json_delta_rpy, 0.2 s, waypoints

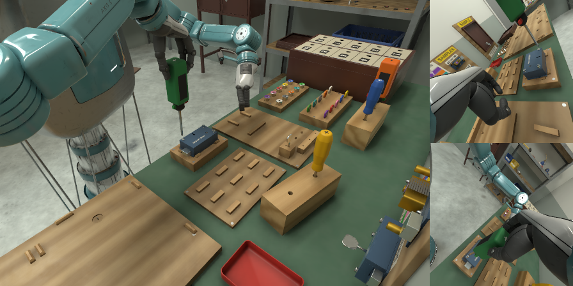R 357 6 1069, 0 0 -100, 29 96 -1, 35, tips 18 20 125, 19 71 126, 3 70 125. L 488 148 897, 5 -19 -98, -26 94 -20, 4, tips 17 -33 106, 18 -61 108, 7 -43 74. Base. Camera 646 -538 1317, -27 74 -61, 95 32 -3

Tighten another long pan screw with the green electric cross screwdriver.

{"right": {"position": {"x": 5.2, "y": 11.1, "z": 10.0}, "rotation": {"roll": 0.1, "pitch": -0.5, "yaw": -7.0}, "grip": 0.21, "thumb": {"thumb_x": -1.5, "thumb_y": 35.2, "thumb_z": -12.1}, "index": {"index_x": 0.7, "index_y": -25.3, "index_z": -8.2}, "middle": {"middle_x": 0.8, "middle_y": -12.0, "middle_z": -4.3}}, "left": {"position": {"x": -0.1, "y": 0.2, "z": 0.0}, "index": {"index_x": -0.2, "index_y": 0.1, "index_z": 0.0}, "middle": {"middle_x": -0.1, "middle_y": -0.2, "middle_z": 0.1}}, "base": {"forward": 0.0, "left": 0.1, "turn_left": 0.0}}
